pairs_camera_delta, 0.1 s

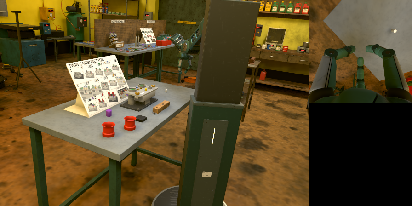R 209 -239 1836, -7 93 35, -100 -8 1, 32, tips 0 -24 152, 21 12 153, -21 12 153. Base. Camera 545, 7 -94 -35

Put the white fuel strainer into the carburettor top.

position x=+0 y=+0 z=+0 grip=-1 thumb thumb_x=+0 thumb_y=-1 thumb_z=+0 index index_x=+0 index_y=+0 index_z=+0 middle middle_x=+0 middle_y=+0 middle_z=+0 | base forward=+26 left=+1 turn_left=+6.5
